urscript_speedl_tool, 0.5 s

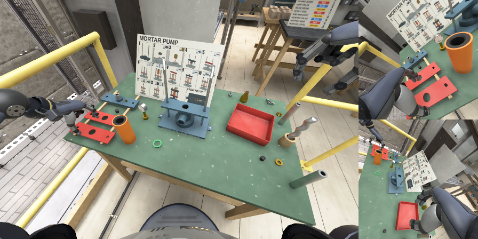R 292 170 248, 0 100 0, -56 0 83, 43, tips 15 18 124, 23 75 126, 6 76 125, -10 40 66, -21 39 60. L -367 420 330, 0 100 0, -31 0 -95, 75, tips 15 -2 125, 24 -92 126, 7 -92 126, -10 -40 66, -21 -39 60. Base. Camera 1262, 0 77 64, 100 0 0

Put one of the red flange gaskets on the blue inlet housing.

speedl(in_tool([0.000, 0.000, 0.000, 0.00, 0.00, 0.00]), a=5) # right
rq_move(143) # right
set_thumb([0.000, 0.000, 0.000]) # right
set_index([0.000, 0.000, 0.000]) # right
set_middle([0.000, 0.000, 0.000]) # right
set_ring([0.000, 0.000, 0.000]) # right
set_little([0.000, 0.000, 0.000]) # right
speedl(in_tool([-0.025, 0.004, 0.019, 0.00, 0.00, 0.00]), a=5) # left
rq_move(55) # left
set_thumb([0.000, 0.000, 0.000]) # left
set_index([0.000, 0.000, 0.000]) # left
set_middle([0.000, 0.000, 0.000]) # left
set_ring([0.000, 0.000, 0.000]) # left
set_little([0.000, 0.000, 0.000]) # left
set_base([0.000, 0.000, 0.000])
